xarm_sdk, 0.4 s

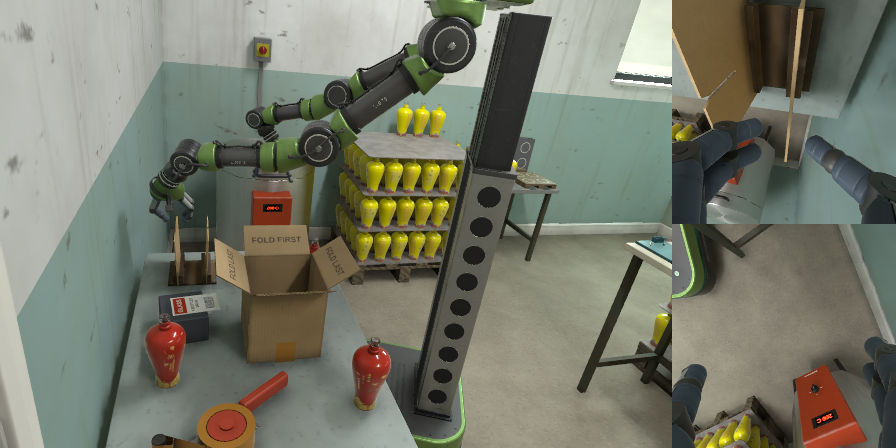R 634 -300 170, 0 0 -100, 100 0 0, 126, tips 0 -75 146, 12 74 147, -12 74 147. L 759 250 196, 5 -42 -90, 91 38 -13, 35, tips 0 27 145, 12 -26 146, -12 -26 146. Base. Camera 137 1397 785, 12 -90 -41, -98 -18 11
right.set_servo_cartesian([633.6, -300.0, 170.1, -179.8, 0.0, 90.0])
right.set_gripper_position(850)
right.move_thumb(0.0, -74.8, 145.6)
right.move_index(11.5, 73.6, 146.7)
right.move_middle(-11.5, 73.6, 146.7)
left.set_servo_cartesian([759.5, 249.7, 195.8, -172.1, 24.1, 116.1])
left.set_gripper_position(238)
left.move_thumb(0.0, 26.5, 145.1)
left.move_index(11.5, -25.9, 146.2)
left.move_middle(-11.5, -25.9, 146.2)
base.move(0.0, 0.0, 0.0)

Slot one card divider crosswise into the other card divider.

right.set_servo_cartesian([632.3, -300.2, 158.3, -179.8, 0.0, 90.0])
left.set_servo_cartesian([758.8, 250.0, 184.5, -172.2, 24.2, 116.1])
left.set_gripper_position(241)
left.move_thumb(0.0, 26.8, 145.1)
left.move_index(11.5, -26.3, 146.3)
left.move_middle(-11.5, -26.3, 146.3)
base.move(0.0, -0.1, 0.0)
